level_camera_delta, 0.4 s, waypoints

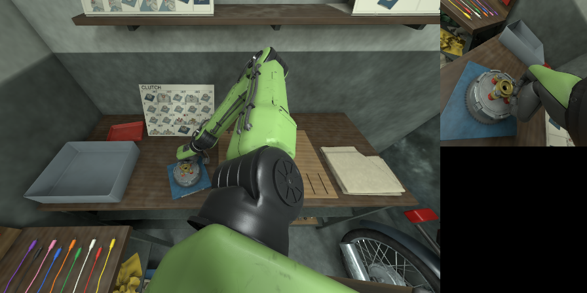R -152 606 373, 1 99 12, -100 1 1, 0, tips 17 35 106, 19 56 108, 6 44 72, -10 40 63. Base. Head -66 52. Camera 698, 0 79 61, 100 0 0

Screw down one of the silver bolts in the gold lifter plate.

R500500500499502500500t501507497i502492496m500500495r500500495 B500500500
